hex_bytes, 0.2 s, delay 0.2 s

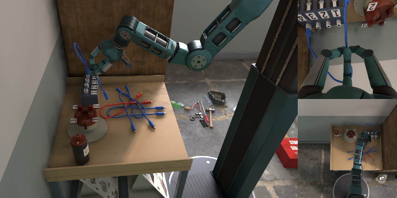R -199 499 812, -72 68 -12, -28 -45 -85, 7, tips 0 -10 153, 10 6 153, 12 -7 130. Base. Camera 705, 3 62 79, 100 -5 0

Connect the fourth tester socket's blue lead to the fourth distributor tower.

7F46DF8AD7F08327D0FFF800800800800800800800800800800800800
